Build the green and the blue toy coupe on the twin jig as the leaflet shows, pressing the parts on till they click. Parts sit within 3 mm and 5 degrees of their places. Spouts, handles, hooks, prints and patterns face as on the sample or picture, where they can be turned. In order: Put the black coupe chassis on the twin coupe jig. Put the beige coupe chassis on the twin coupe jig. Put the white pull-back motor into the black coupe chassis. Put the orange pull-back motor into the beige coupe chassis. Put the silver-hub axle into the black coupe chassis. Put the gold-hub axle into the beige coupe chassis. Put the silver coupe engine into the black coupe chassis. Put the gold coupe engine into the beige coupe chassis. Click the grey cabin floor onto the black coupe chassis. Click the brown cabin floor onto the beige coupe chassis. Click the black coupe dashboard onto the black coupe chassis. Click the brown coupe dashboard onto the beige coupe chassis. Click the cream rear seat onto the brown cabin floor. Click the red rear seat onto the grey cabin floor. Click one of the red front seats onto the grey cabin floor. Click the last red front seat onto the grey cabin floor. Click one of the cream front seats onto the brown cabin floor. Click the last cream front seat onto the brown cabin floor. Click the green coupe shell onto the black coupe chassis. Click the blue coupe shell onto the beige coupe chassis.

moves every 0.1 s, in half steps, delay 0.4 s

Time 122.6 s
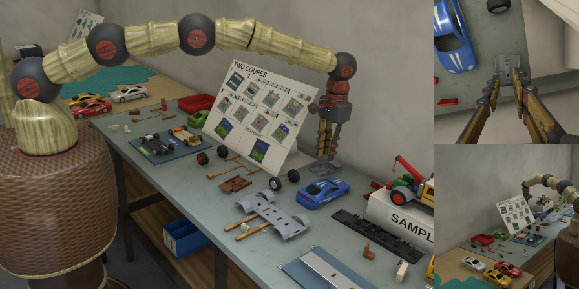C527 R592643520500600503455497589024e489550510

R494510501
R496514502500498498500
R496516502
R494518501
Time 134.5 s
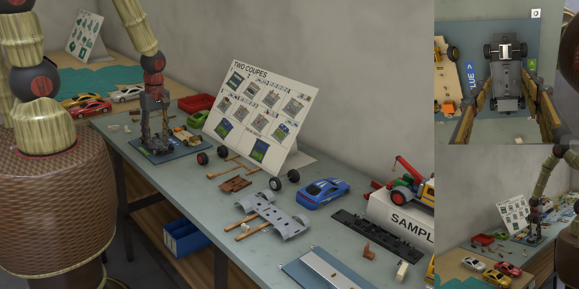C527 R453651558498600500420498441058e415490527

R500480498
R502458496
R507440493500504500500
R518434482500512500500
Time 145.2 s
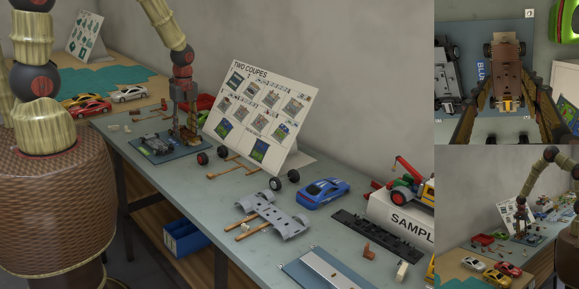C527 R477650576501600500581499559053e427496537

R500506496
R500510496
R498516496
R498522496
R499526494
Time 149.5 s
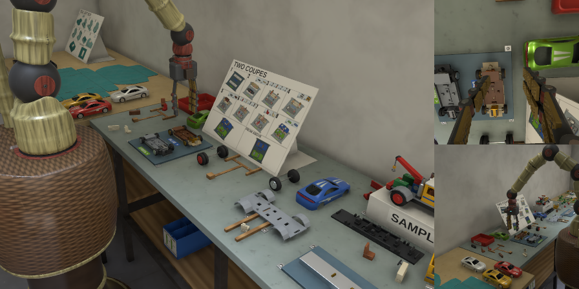C527 R475636598500600500581500558061e422494544

R491498634502506500500
R490496636
R488496636502504500500
R489498632504504500500
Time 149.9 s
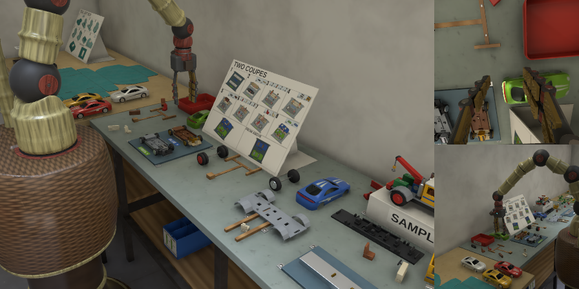C527 R473637626500600499583500555061e424502559

R490502622504504500500
R492510606
R495522580
R496532552
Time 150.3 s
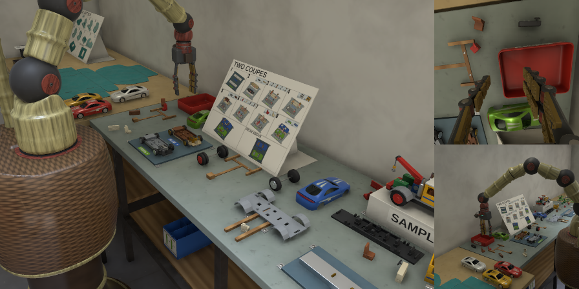C527 R471637653500600498585501552061e425514575

R499526524502502498500
R501514508
hold
R498500496
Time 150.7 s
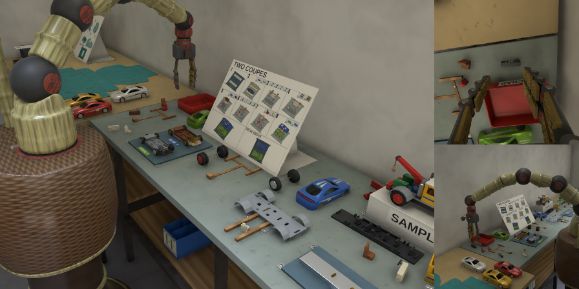C527 R469639676500600499586501551061e426529588

hold
hold
R498504498500498500494
R498512498
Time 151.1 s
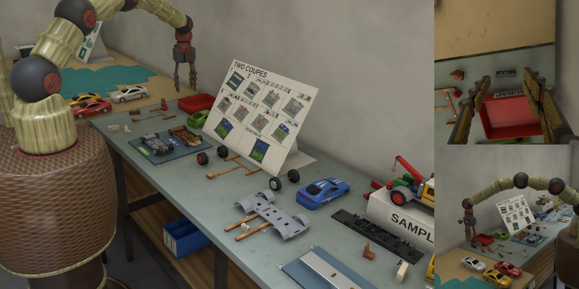C527 R469644680500600500587500550061e426534591

R498522498
R498524498502500498500
R498522498
R498518498
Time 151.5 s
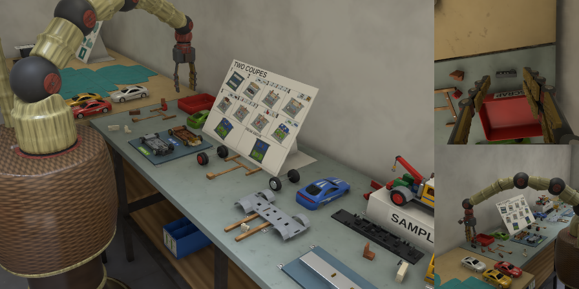C527 R469644680500600500586500550061e426534591

R500516498
R500516498
R498514496
R498508496
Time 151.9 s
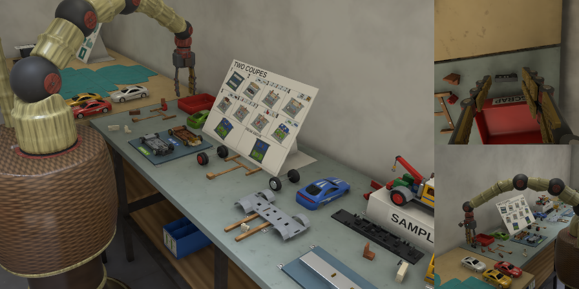C527 R469650680501600500586499551054e426537592

R498502496
hold
hold
R498496496500500500472
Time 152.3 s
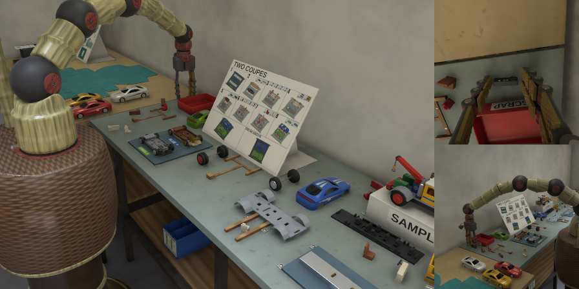C527 R469653680501600500586499551055e426539593

hold
hold
hold
hold
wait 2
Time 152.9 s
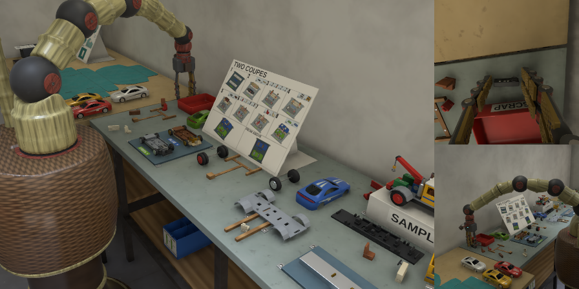C527 R469654680501600500586499551054e426539593

hold
hold
hold
R500496498
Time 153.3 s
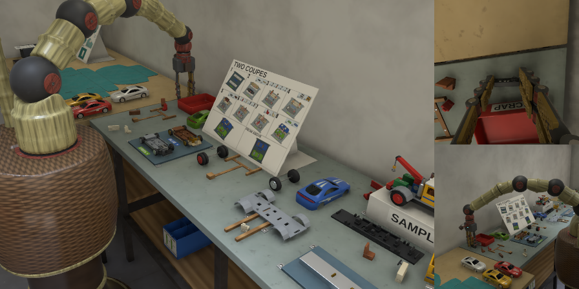C527 R469654680501600500586499551046e426539593

hold
hold
hold
R498490496
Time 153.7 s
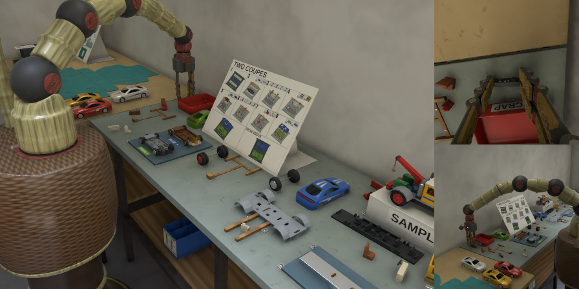C527 R469654680501600500586499551045e426539593

R498480496
R498456496
R499434490
R497418475
R495418455
R492436427
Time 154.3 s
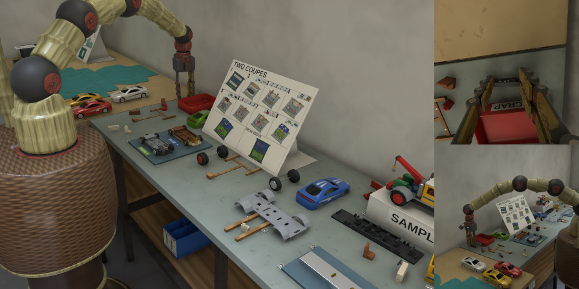C527 R469653680501600500586499551045e426538593

R491458400500498500500
R488480378
R487490368498498502500
R486496363498498502500
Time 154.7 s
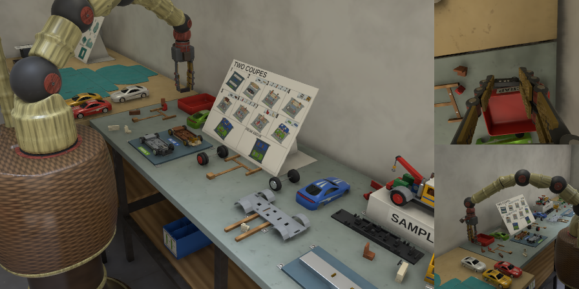C527 R469640676501600501586498551045e424527587

R488498362498498502500
R486498361498496502500
R486496361496496502500
R486496361496496500500
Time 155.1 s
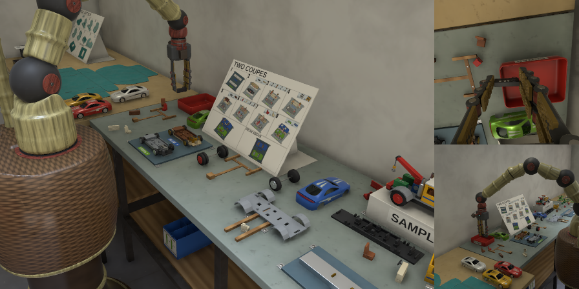C527 R466634654501600502585498552045e421510573

R486496361496496500500
R486496361498496500500
R488496362498496502500
R488498362
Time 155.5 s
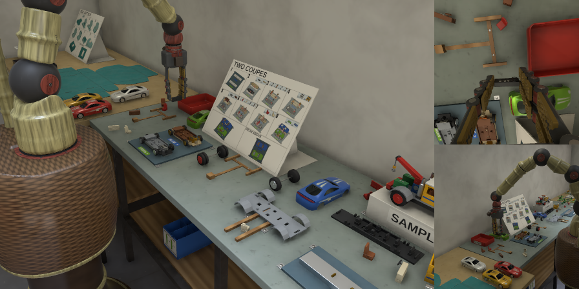C527 R463634626501600501584499554045e418498557

R487498364496496502500
R486496363
R487498366
R488506376498498500500
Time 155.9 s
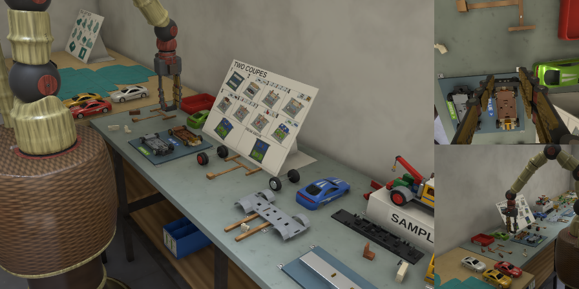C527 R460634599501600501583499556045e414490541

R490518392
R493532421
R496540447
R499534472
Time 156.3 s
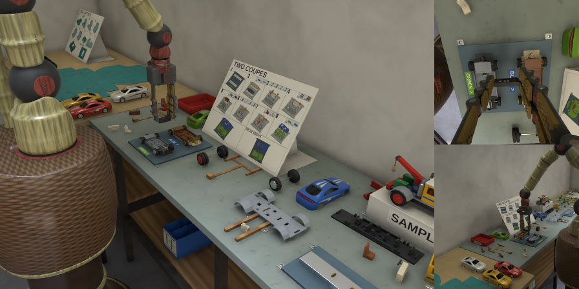C527 R458634572500600500582500558045e408484526

R499522488
R500506496
hold
hold
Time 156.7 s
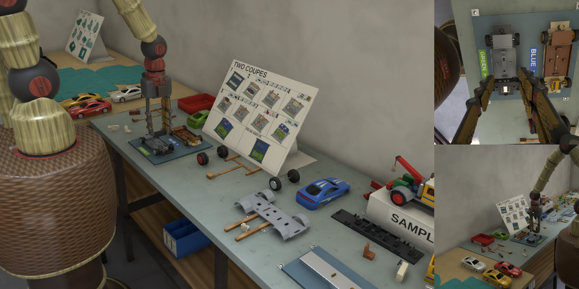C527 R456640555500600500581500558045e408484521

hold
hold
hold
R500498498
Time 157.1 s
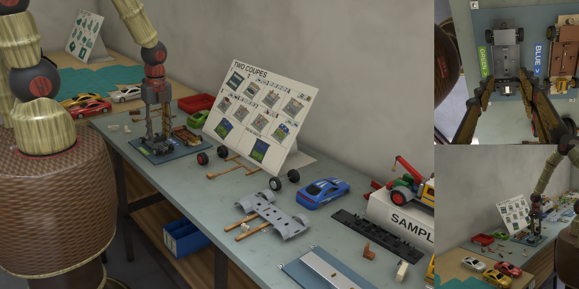C527 R456643554500600499581501558045e410486522

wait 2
R498500498
R498504498
R498510498500498498500
R498512500
R498512500502498498500
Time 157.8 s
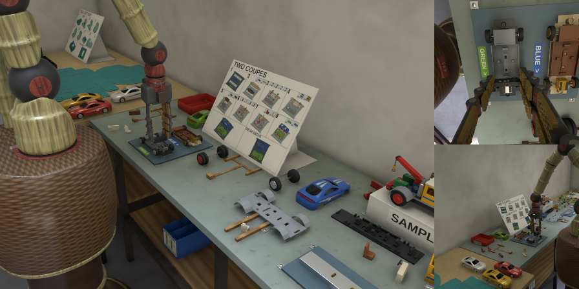C527 R456643554500600499581500558045e410486522

R500512498
R500510496
R500510498
R498506498
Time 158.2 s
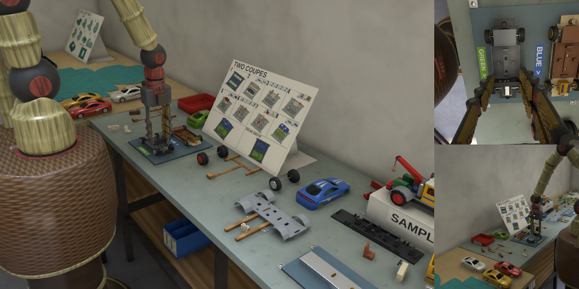C527 R456646554501600499581500559045e411487523

R500508498
hold
hold
hold
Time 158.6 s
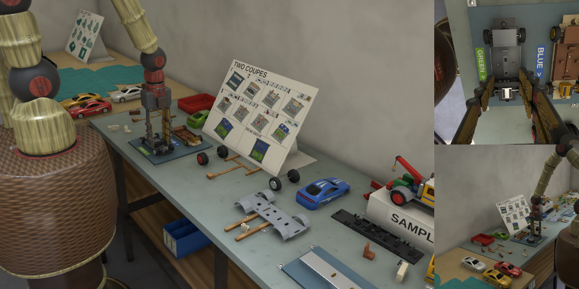C527 R456648554501600500581499559045e413488524

R500504496
R500508496
R500512496
R498516496
R498518496
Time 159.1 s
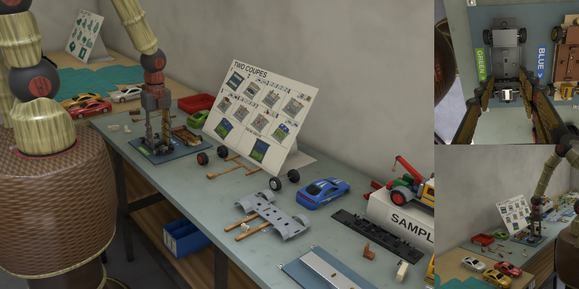C527 R455649554501600500580499559045e414488524

hold
R500516496
R500512496
R500506496
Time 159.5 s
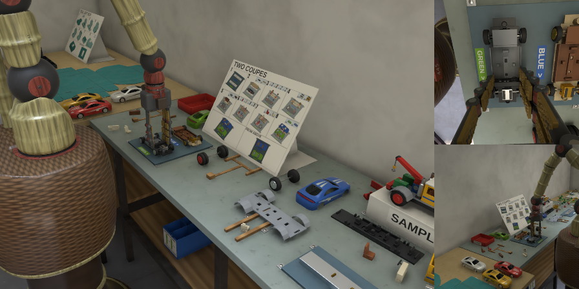C527 R455649554501600500581499559045e414488524

R500502496
R500498496
R500496496
hold
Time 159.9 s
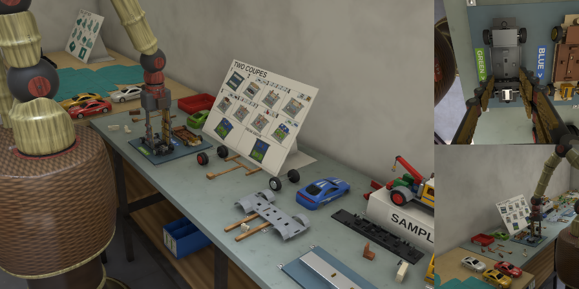C527 R455649554501600500581499559045e414489525

hold
R498496498
hold
hold
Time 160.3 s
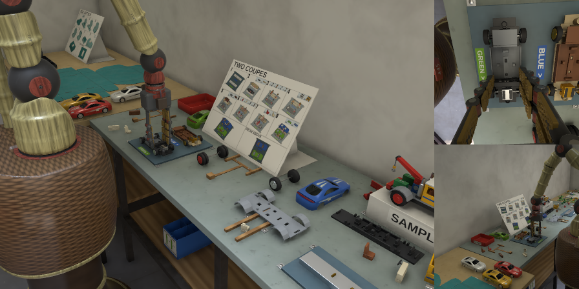C527 R455649554501600500580499559045e413488524

hold
R498496496500500500510
hold
hold
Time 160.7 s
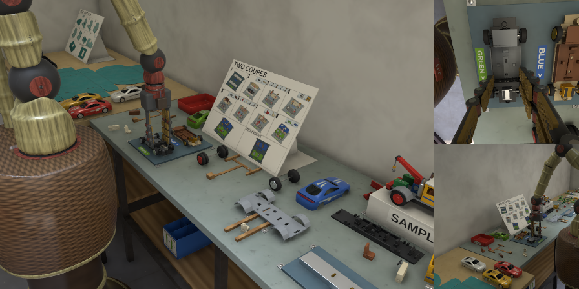C527 R455649554501600500580499559045e413488524

hold
hold
hold
R502496500
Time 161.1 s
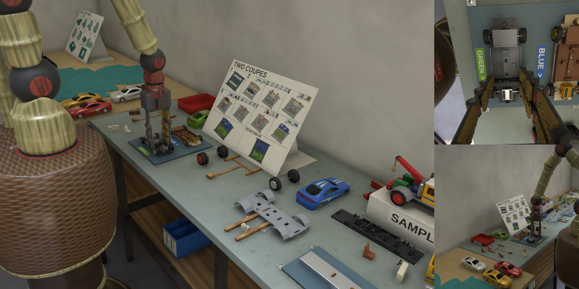C527 R455649554501600500580499559046e413488524

R502488498
R502474500
R498452500
R495440509
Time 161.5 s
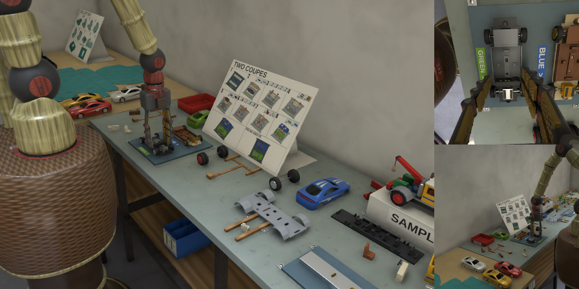C527 R455649554501600500581499559055e413488524

R487444527500502500500
R476462550500506500500
R465482578500508502500
R456492602500512502500
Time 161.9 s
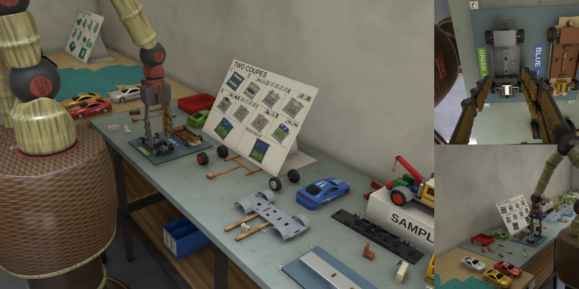C527 R455643554501600500580499559055e410486522

R448498619500516502500
R443498624502520500500
R441498626502524502500
R441498626504526502500
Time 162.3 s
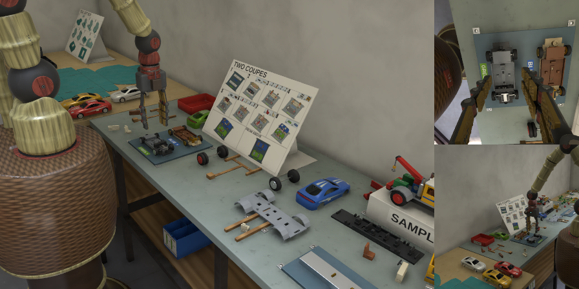C527 R450636566501600499583499556055e404483522

R441498628504526502500
R441498628504526502500
R443498628502524502500
R443500624502520502500
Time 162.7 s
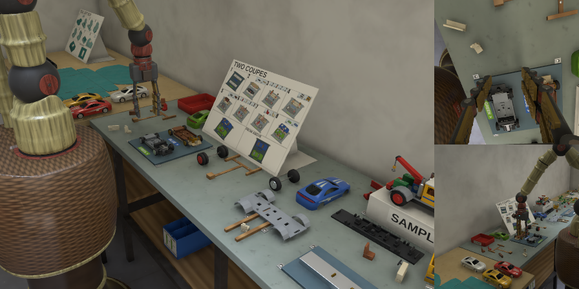C527 R439636592501600498590500543055e403485534

R446502619504516500500
R452510603504514500500
R465524580
R476534552502506502500
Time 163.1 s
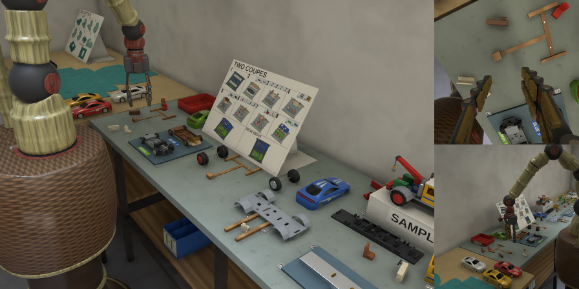C527 R428636618501600498596500528055e401490549

R487530527
R495516509
R500506500
R500500496
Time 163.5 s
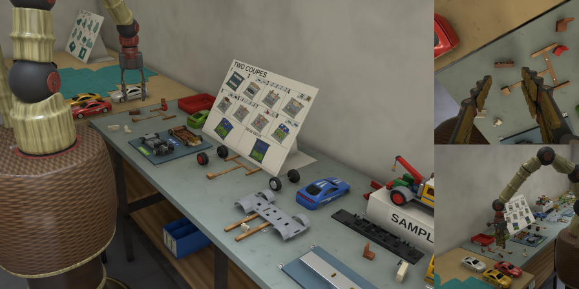C527 R419640637501600499598499520055e399497562

hold
hold
R498504498
R498512500502498498500
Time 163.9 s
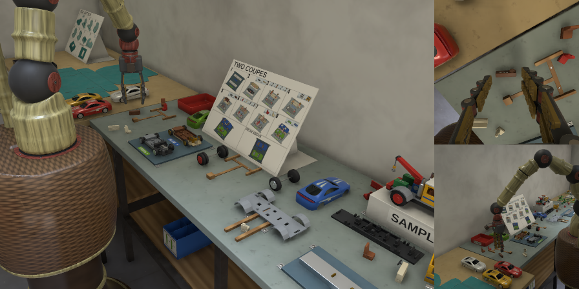C527 R418644640500600499598500519055e399501567

R498522500
R498524500502498498500
R498524500
R498520498
R498518496
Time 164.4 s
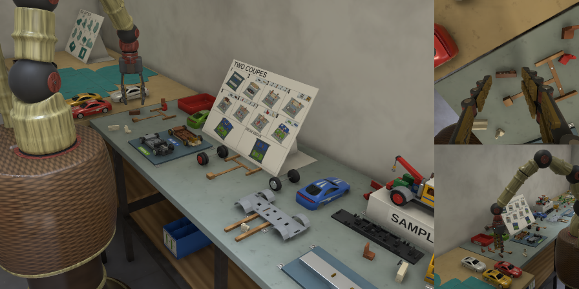C527 R418645640500600500598500519055e399501567

R500516498
R500512498
R500508498
hold
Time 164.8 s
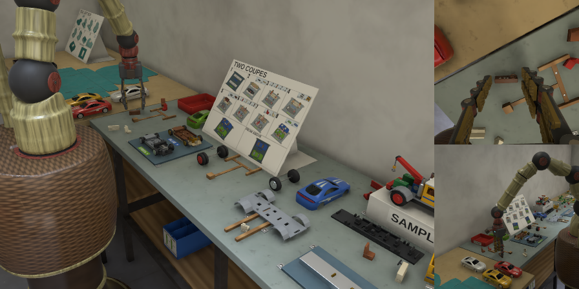C527 R418651640501600500598499520055e399504570

hold
hold
R500496498500500500471
hold
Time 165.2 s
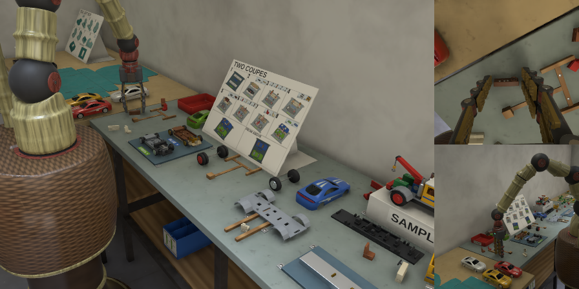C527 R418654640501600501598499520055e400506571

hold
R498498496
hold
hold
hold
